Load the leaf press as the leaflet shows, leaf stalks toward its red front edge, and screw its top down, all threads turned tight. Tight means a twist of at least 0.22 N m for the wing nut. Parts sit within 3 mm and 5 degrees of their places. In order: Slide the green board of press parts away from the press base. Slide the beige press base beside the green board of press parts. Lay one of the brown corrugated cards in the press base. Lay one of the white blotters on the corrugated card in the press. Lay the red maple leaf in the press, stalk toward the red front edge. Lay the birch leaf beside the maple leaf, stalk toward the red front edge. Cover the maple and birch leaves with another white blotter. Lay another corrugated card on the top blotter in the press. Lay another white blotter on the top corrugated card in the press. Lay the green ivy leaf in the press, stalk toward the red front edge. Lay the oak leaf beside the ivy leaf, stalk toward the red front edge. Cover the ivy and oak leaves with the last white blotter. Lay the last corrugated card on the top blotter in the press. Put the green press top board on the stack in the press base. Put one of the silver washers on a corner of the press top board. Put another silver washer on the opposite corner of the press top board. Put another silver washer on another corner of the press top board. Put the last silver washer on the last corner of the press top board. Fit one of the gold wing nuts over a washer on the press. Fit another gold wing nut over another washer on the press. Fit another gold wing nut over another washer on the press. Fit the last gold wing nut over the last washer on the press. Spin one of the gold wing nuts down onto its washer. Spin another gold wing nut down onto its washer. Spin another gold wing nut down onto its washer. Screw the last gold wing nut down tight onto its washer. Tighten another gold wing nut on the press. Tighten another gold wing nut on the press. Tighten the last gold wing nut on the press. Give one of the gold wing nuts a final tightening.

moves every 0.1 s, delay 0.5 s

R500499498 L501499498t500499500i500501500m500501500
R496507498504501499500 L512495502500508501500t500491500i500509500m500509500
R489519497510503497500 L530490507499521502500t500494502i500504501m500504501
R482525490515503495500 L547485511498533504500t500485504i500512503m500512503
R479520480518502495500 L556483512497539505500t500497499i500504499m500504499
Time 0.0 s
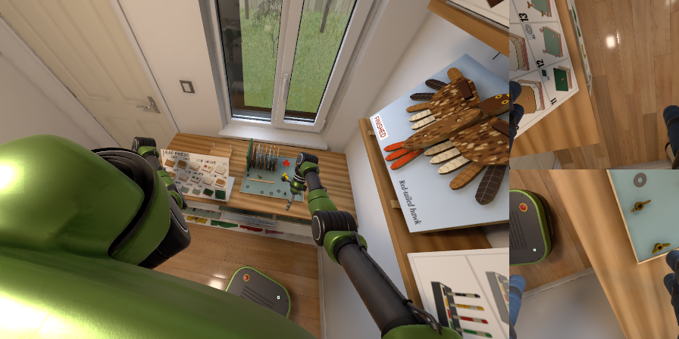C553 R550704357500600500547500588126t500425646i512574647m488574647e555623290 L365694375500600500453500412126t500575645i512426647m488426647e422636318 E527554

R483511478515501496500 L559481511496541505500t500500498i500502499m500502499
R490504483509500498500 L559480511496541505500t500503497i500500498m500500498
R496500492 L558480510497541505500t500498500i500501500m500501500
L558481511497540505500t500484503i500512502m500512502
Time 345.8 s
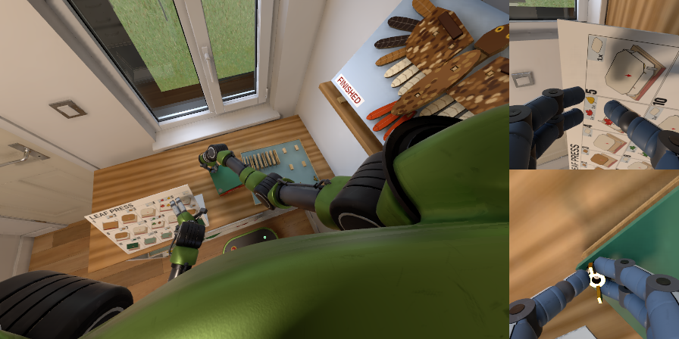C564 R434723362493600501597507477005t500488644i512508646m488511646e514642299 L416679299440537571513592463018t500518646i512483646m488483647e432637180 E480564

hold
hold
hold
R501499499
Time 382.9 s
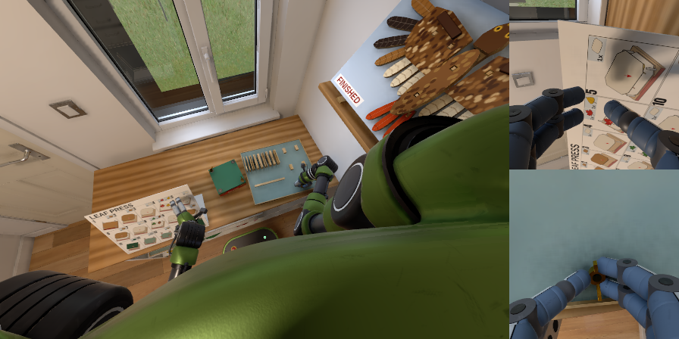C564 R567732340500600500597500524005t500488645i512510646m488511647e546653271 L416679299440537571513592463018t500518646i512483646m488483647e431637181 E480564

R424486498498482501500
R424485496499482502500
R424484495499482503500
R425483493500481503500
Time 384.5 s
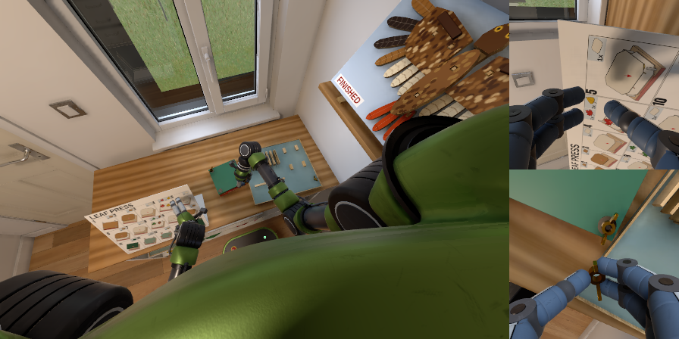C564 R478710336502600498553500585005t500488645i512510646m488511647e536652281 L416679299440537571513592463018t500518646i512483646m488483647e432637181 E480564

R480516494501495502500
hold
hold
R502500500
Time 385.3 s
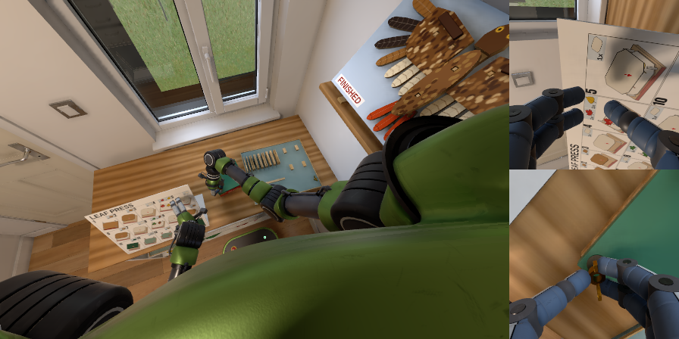C564 R449718330500600501532499595005t500488645i512510646m488511647e519646291 L416679299440537571513592463018t500518646i512483646m488483647e432637181 E480564

R502508500
R502505499
hold
hold
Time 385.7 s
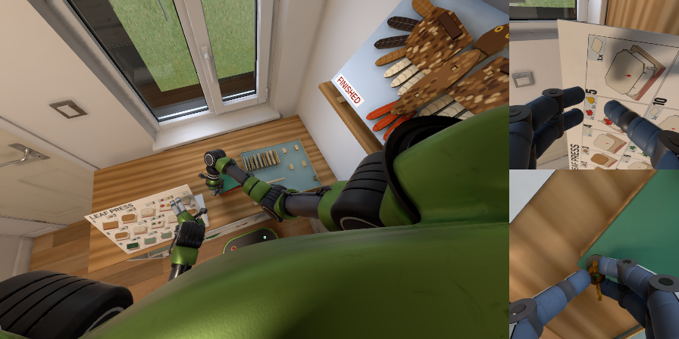C564 R449719330500600500532500595005t500488645i512510646m488511647e519646291 L416679299441537571513592463018t500518646i512483646m488483647e432637181 E480564

hold
hold
R501500500
hold
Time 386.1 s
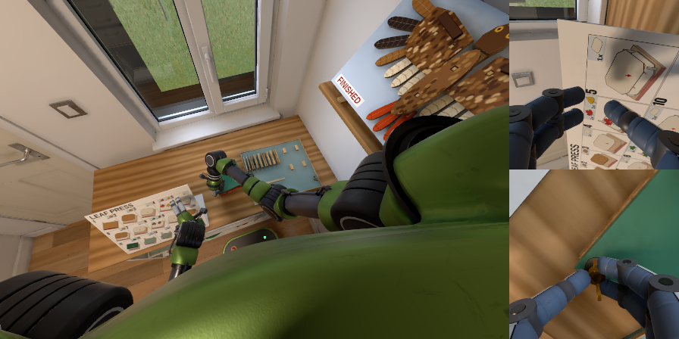C564 R450721330500600500532500595005t500488645i512510646m488510647e519646291 L416679299440537571513592463018t500518646i512483646m488483647e432637181 E480564

R501500499
R501500499
R501501498
R501503499
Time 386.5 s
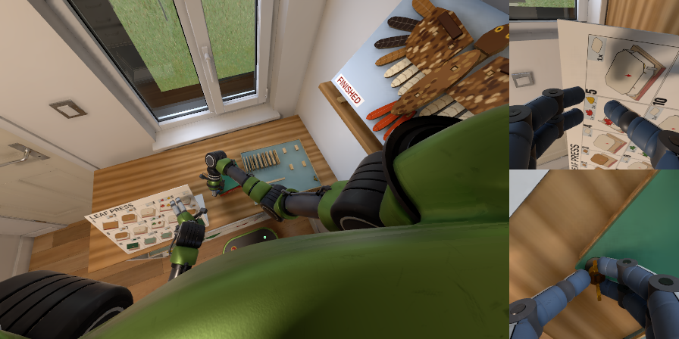C564 R450721330500600500532500595005t500488645i512510646m488510647e519646291 L416679299441537571513592463018t500518646i512483646m488483647e432637181 E480564

R501504499
hold
hold
hold
hold
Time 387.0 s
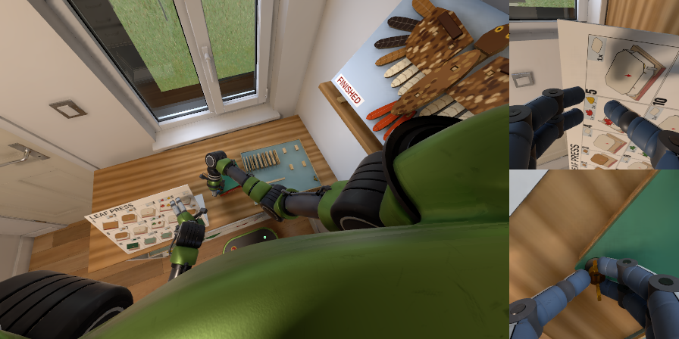C564 R450722330500600500532500595005t500488645i512510646m488510647e519646291 L416679299441537571513592463018t500518646i512483646m488483647e432637181 E480564

hold
R502500499
hold
hold
R502501499500507499500
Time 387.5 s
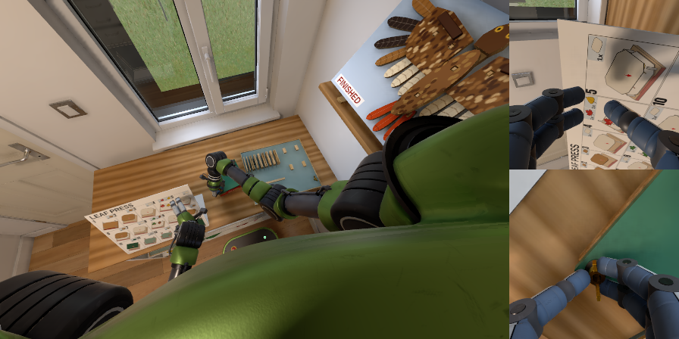C564 R450723330500600501532500595005t500488645i512510646m488510646e519646291 L416679299441537571513592463018t500518646i512483646m488483647e432637181 E480564

R502501499500514499500
R502501499500520499500
R502501499500522500500
R502501499500523500500
R502501499500523501500
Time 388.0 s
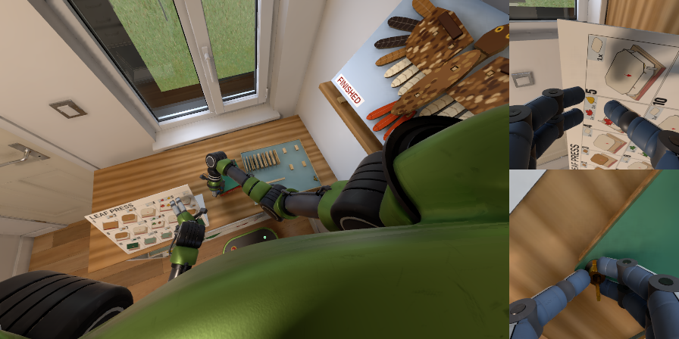C564 R450723330501600501535499594005t500488645i512510646m488510646e519646291 L416679299441537571513592463018t500518646i512483646m488483647e432637181 E480564

R502501499500523501500
R502501499500522501500
R502501498500516500500
hold
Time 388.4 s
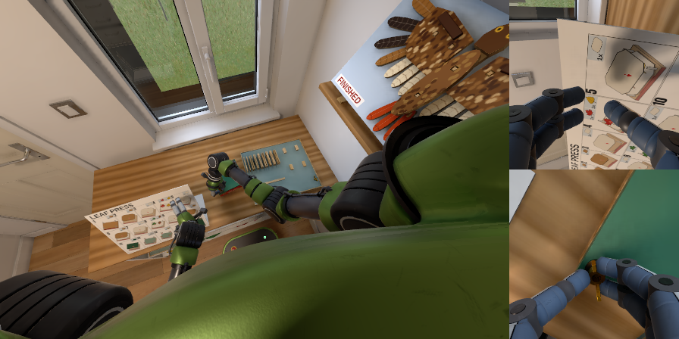C564 R450723330501600500557499582005t500488645i512510646m488510646e522648289 L416679299441537571513592463018t500518646i512483646m488483647e432637181 E480564

hold
hold
hold
R501499499
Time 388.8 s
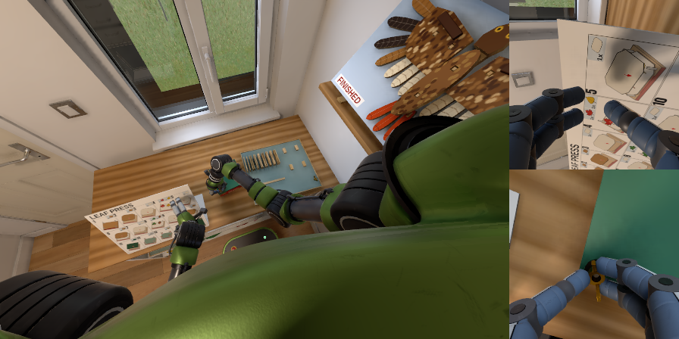C564 R450723330501600500573499569005t500488645i512510646m488510646e525649286 L416679299441537571513592463018t500518646i512483646m488483647e432637181 E480564

hold
hold
hold
hold
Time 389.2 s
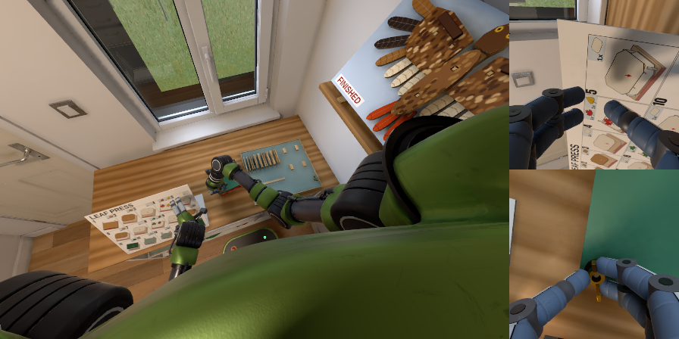C564 R450723330501600500574499567005t500488645i512510646m488510646e526649286 L416679299441537571513592463018t500518646i512483646m488483647e432637181 E480564

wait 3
Rt500506498i500496499m500494498
Rt500502499i500499499m500498499
Rt500499500i500501500m500501500
Rt500498500i500502500m500502500
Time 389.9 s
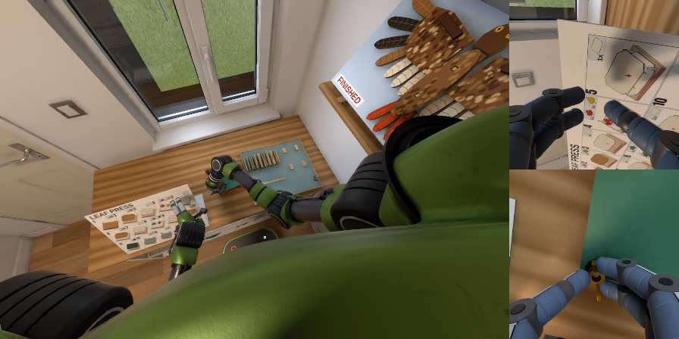C564 R449723330501600500574499567005t500488645i512510646m488510646e525649286 L416679299441537571513592463018t500518646i512483646m488483647e432637181 E480564

Rt500497500i500503500m500503500
Rt500495500i500505500m500505500
Rt500493500i500508500m500508500
Rt500495500i500508500
Ri500505501m500504500
hold
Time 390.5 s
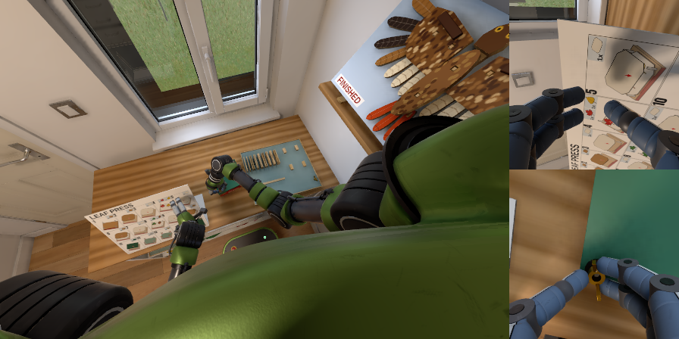C564 R449723330501600500574499567010t500485645i512512646m488512647e525649286 L416679299441537571513592463018t500518646i512483646m488483647e432637181 E480564

hold
hold
hold
hold
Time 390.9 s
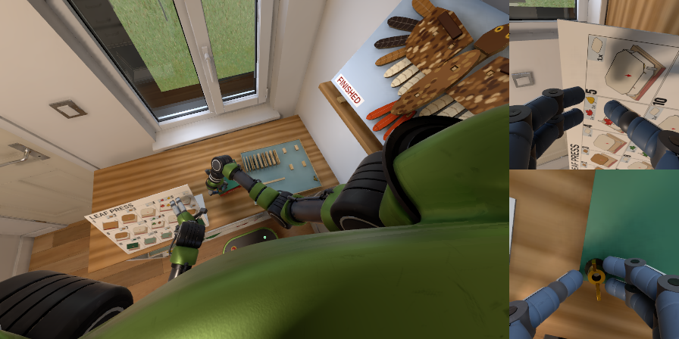C564 R449723330501600500575499567024t500479645i512520647m488520647e525649286 L416679299440537571513592463018t500518646i512483646m488483647e432637181 E480564

R501497500
R501490499
R503480500500499500500
R506466505500492501500
R512457513501484502500
R524458526505474504500
R536467536509467505500
R549481541515464506500
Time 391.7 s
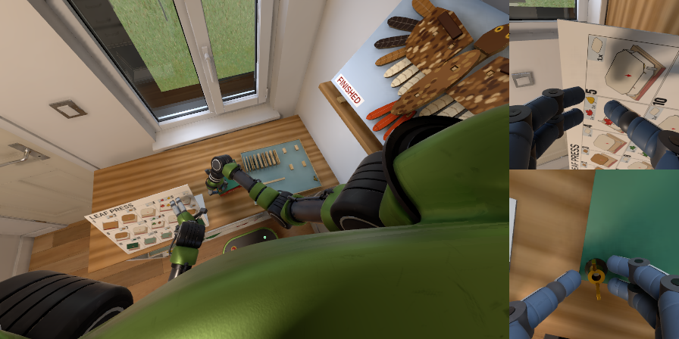C564 R449721330501600500575499567024t500479645i512520647m488520647e526649285 L416679299440537571513592463018t500518646i512483646m488483647e432637181 E480564

R556492541519463507500
R562502537522464506500
R565508534523465505500
R568513529522465503500
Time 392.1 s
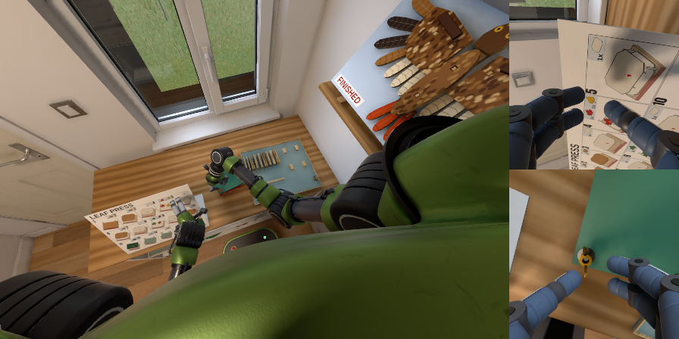C564 R456707337496600505556498583024t500479645i512520647m488520647e528649287 L416679299441537571513592463018t500518646i512483646m488483647e432637181 E480564

R569516525520465501500
R571518519517464499500
R572517515515463496500
R574514511511462494500
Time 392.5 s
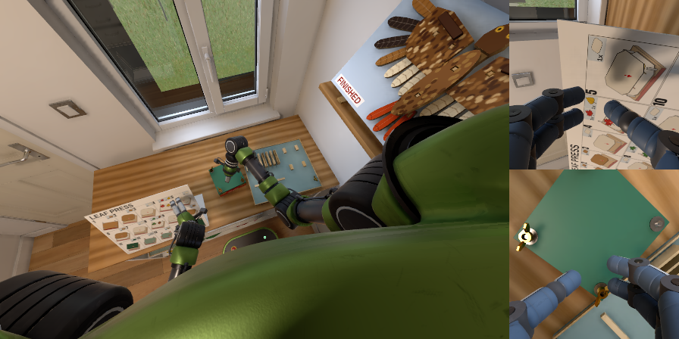C564 R475706351482596523519480596024t500479645i512520647m488520647e536651283 L416679299441537571513592463018t500518646i512483646m488483647e432637180 E480564

R576512508509462491500
R578509505506461489500
R579508502504461488500
R580505501502460487500
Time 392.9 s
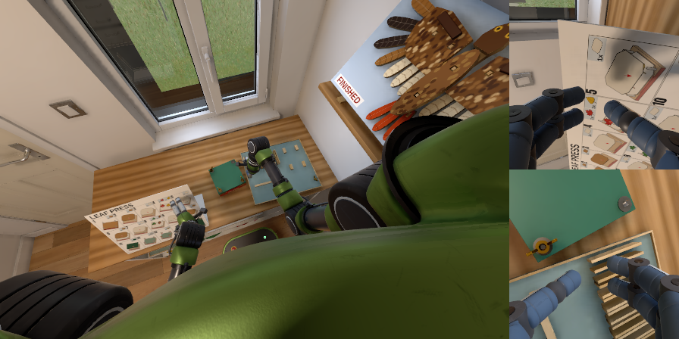C564 R497711358469589533480460590024t500479645i512520647m488520647e542653276 L416679299441537571513592463018t500518646i512483646m488483647e432637181 E480564

R580504499501460486500
R580504498500460485500
R580504497500461484500
R580506495500461484500
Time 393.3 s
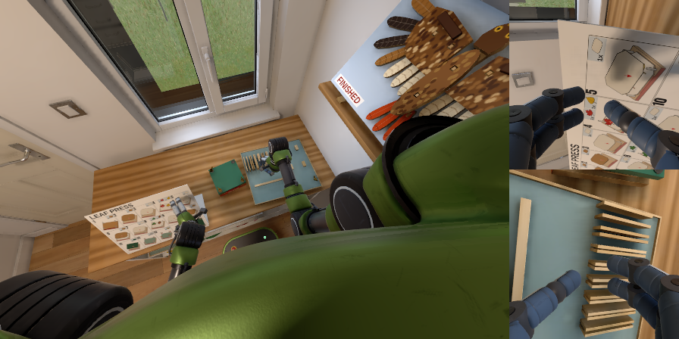C564 R522714361464590525441457568024t500479645i512520647m488520647e544653273 L416679299441537571513592463018t500518646i512483646m488483647e431637181 E480564

R580507493499461484500
R578512489500460483500
R576517486501461482500
R571526481503462482500
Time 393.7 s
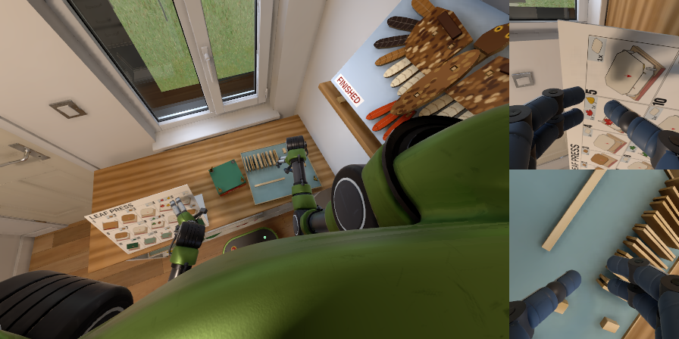C564 R545716360468594512414466538024t500479645i512520647m488520647e545653274 L416679299441537571513592463018t500518646i512483646m488483647e431637181 E480564

R563529479504466483500
R542523483503476488500
hold
R507504497
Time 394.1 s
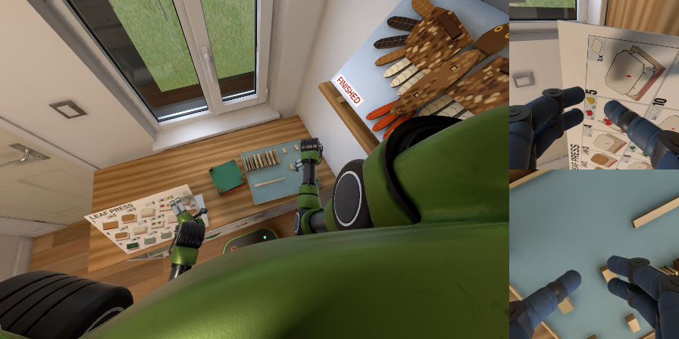C564 R571719357482598500402482496024t500479645i512520647m488520647e546653272 L416679299441537571513592463018t500518646i512483646m488483647e431637181 E480564

R501501499501499498500
hold
hold
R500500499
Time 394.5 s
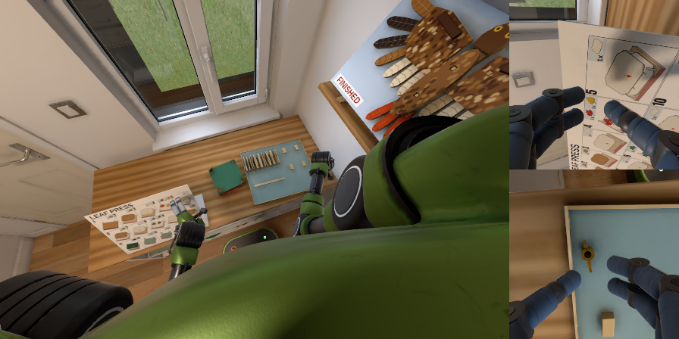C564 R591727351498600500408498461024t500479645i512520647m488520647e544653267 L416678299440537571513592463018t500518646i512483646m488483647e431637181 E480564

hold
hold
hold
R499500499
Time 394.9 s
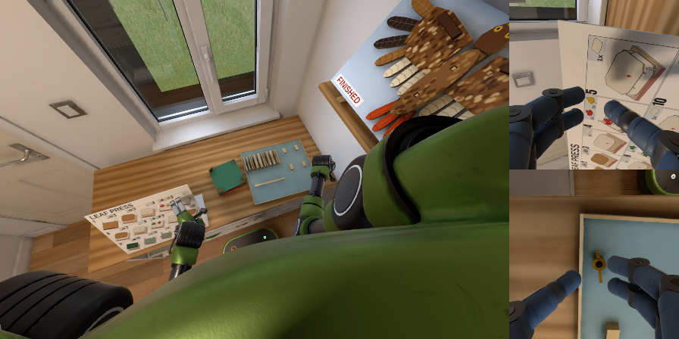C564 R591727351500600500408500460024t500479645i512520647m488520647e544653266 L416679299440537571513592463018t500518646i512483646m488483647e431637181 E480564

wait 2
R500500500
hold
Ri500499500m500499500
R499502499t500501500i500498500
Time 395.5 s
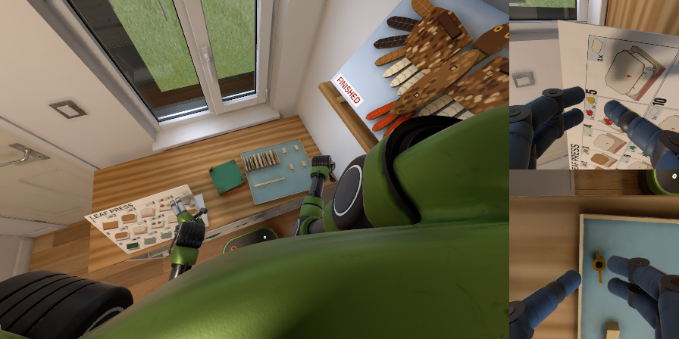C564 R591728351500600500408500460024t500479645i512520647m488520647e544653265 L416679299440537571513592463018t500518646i512483646m488483647e431637181 E480564

R497507499t500505499i500495499m500496499
R497511499499500500500t500502500i500498500m500499500
R498514500t500505499i500496499m500496499
R499513500t500501500i500499500m500499500
R499512500t500505499i500496499m500496499
R500508500t500498501i500501501m500501501
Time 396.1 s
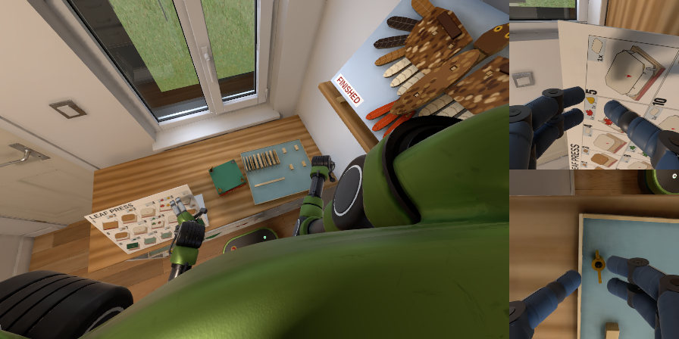C564 R591728351500600500408500460021t500480645i512519647m488519646e544653266 L416679299440537571513592463018t500518646i512483646m488483647e431637181 E480564

Rt500498501
Ri500502501m500502501
Rt500497501i500501500
hold
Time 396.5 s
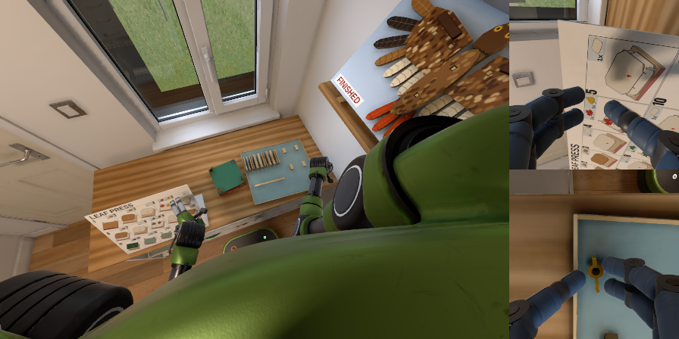C564 R590733351500600499408500460014t500485644i512515646m488515646e545653267 L416679299440537571513592463018t500518646i512483646m488483647e431637181 E480564

Rt500496501
R500500499
R498500498
R496500498t500495502
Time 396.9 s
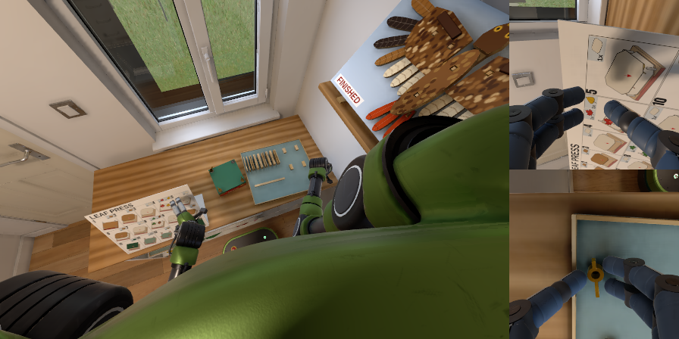C564 R590734351500600500408500460016t500484645i512517647m488517647e545653267 L416679299440537571513592463018t500518646i512483646m488483647e431637181 E480564

R494500497
R494500497t500496501
R495501497
Rt500501500
R499502498t500503499
R500503499
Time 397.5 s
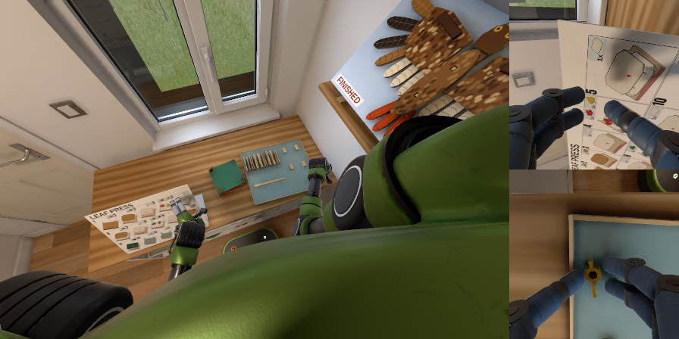C564 R589734351500600500408500460019t500481646i512517647m488517647e544653266 L416679299440537571513592463018t500518646i512483646m488483647e431637181 E480564

hold
hold
hold
R500500500501499500500t500505500i500495500m500495500
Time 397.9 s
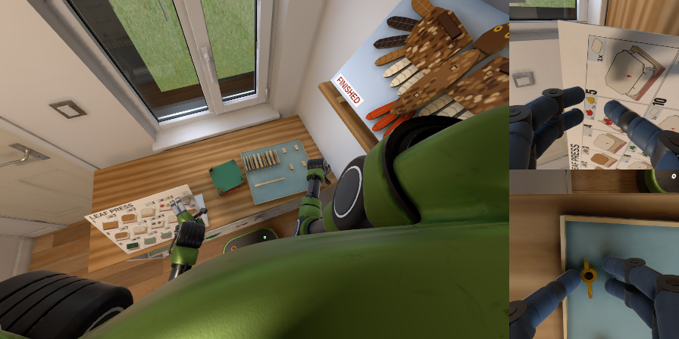C564 R588734350500600500408500460019t500480646i512517647m488517647e544653266 L416679299440537571513592463018t500518646i512483646m488483647e431637181 E480564

hold
R501501500t500505500i500495500m500495500
Rt500505500i500494500m500494500
Rt500505500m500495500
R501501499t500501500i500499500m500499500
